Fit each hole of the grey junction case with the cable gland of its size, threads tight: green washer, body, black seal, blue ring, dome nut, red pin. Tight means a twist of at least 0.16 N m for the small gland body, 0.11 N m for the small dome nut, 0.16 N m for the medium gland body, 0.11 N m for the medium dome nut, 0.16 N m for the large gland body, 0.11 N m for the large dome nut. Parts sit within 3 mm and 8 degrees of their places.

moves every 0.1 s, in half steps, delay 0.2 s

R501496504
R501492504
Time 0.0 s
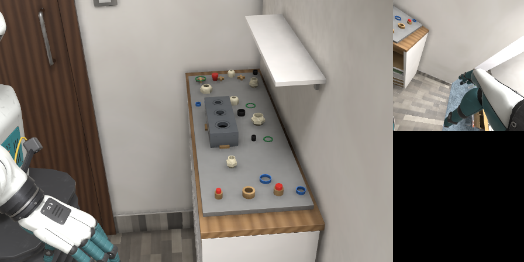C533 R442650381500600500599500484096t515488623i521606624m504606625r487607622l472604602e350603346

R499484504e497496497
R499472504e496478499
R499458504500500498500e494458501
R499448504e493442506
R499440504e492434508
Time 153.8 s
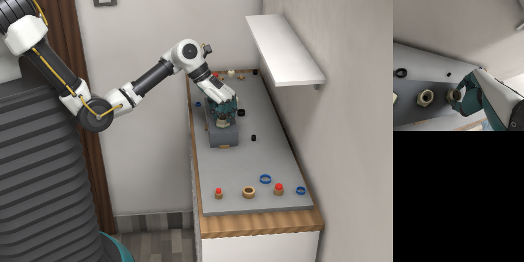C533 R511678541500600501584501445014t515526624i515567625m507545563r490542556l478542551e421657523

R498496500498518500500t500499500i500501500r500499500
R496496499498452500500t501497500i500503500
R496496499500408500500t501497500i500503500
R496496499500382500500i500502500
R498496500500376500500t500498500m500499502r500500502l500499501
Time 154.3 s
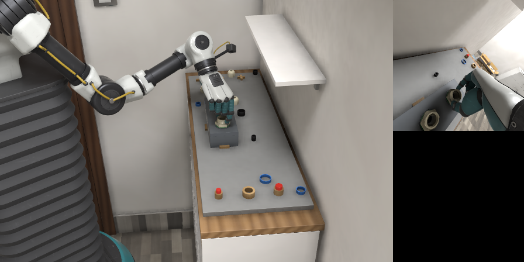C533 R511678541500600500554500416017t514524624i515569625m507545563r490542556l478542551e426652532

R498496500500372498500i499501500m500499506r500501504l501498503
R499496502500374498500t501500500i500501500m499499511r500499509l501497508
R497496503502376500500m499500506r500499505l500499505
R497496503502380500500m500501505r500499505l500500504
R497496503502384500500t500504500i500496500l500500502
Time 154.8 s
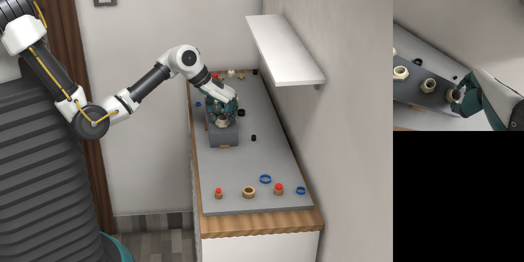C533 R511678540500600499600500500020t515522624i515571625m507543569r490541561l479539555e419657507

R499494502502386500500m500500502
R499494502502410501500
R499494502502460501500t500499500i500499500
R497496503502518500500t500505499i500494499m500500499r500500499l500500499
R497496503502568500500t501512497i502488497m500500497r500500497l501500497
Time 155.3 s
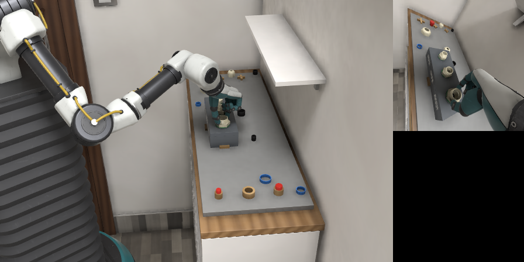C533 R511678540501600499560500580016t515525624i515570625m506543574r490540566l478539560e428645485

R496498501502598500500t501516496i502484496m500500497
R498496500502614500500m500500497r500500497l501501497
R499496502500618500500t503515497i501484496m500500497r500500497l501501497
R499496502498624500500m500500497r500500497
R499496502498626500500t503515496m500500497r500500497l500500498
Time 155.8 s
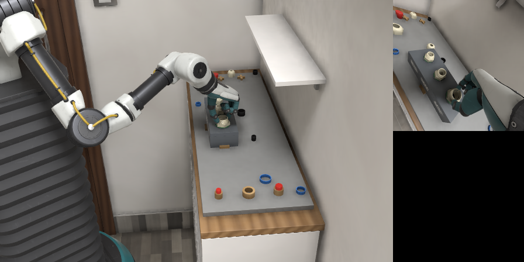C533 R511678541500600501591500541013t514527623i516568625m506543571r490540563l479539557e422653493

R498498500498626500500i502485496m500500497r500500497l500500498
R498498500498626500500
R498496500498626500500m500500497r500501498l500501498
R499496502498618500500t502512497i502489497
R498496500498568500500t501504499i501496499m500500501r500500501l500500501
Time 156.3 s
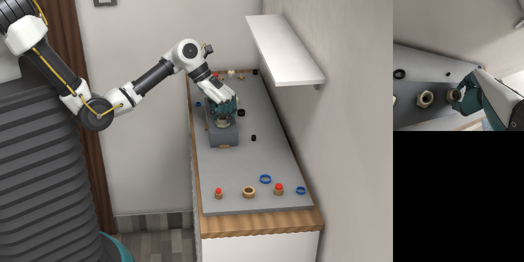C533 R511678541500600501582501443014t515526624i515567625m506544566r490540558l479540553e421656524

R498496500498506500500t500499500i500501500
R498496499498442500500t501497500i500503500
R496496499500402500500t501496500i500504500
R496496499500380500500
R496496501500374500500
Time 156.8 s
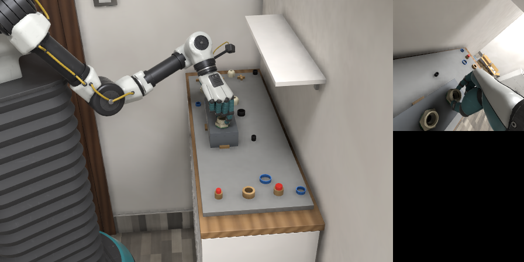C533 R511678541500600500556500417017t514524624i515569625m507543566r491540559l479540553e425653532

R499496502500372498500t500499500i500501500m500500504r500500502l500500502
R499496502500374498500t500501500i500499500m500500508r500500507l500499506
R499496502500376500500i500499500m500500506r500500504l500499503
R497496503502380500500t500503500i500497500m500500504r499500504l500499504
R497496503502384500500t500504500i500496500
